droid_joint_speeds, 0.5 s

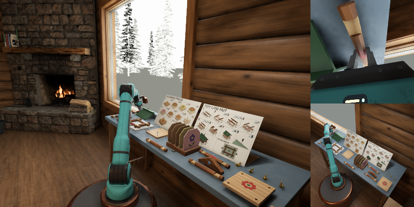R joints -50 30 75 -20 64 65, 706 667 18, 36 -5 -93, 13 99 0, 24. Base. Camera -448 -938 540, 63 74 -21, 76 -64 3

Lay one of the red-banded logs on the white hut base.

[-0.04, -0.11, 0.05, 0.02, 0.04, -0.08, 1.00, 0.000, 0.000, 0.000]
